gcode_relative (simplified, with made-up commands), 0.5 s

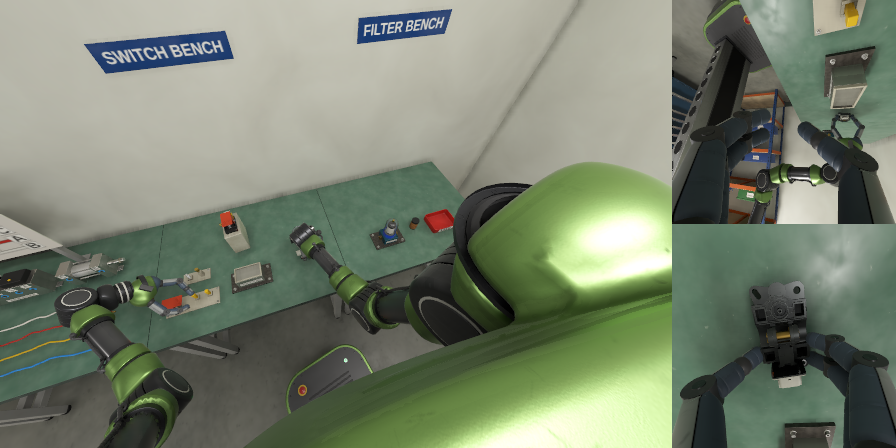R 587 -159 830, -1 0 -100, -99 14 1, 43, tips 0 -29 144, 12 31 146, -12 31 146. L 534 276 987, -38 -60 -71, 84 -54 0, 29, tips 0 24 145, 12 -23 146, -12 -23 146. Base. Camera 97 -36 1732, 49 -29 -82, -51 -86 0

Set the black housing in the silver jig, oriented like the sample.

T1 G91 G1 X5.3 Y81.6 Z57.7 A0.4 B-0.3 C-2.0 S28.6
T2 G91 G1 X0.0 Y0.0 Z0.0 A0.0 B0.0 C0.0 S29.6
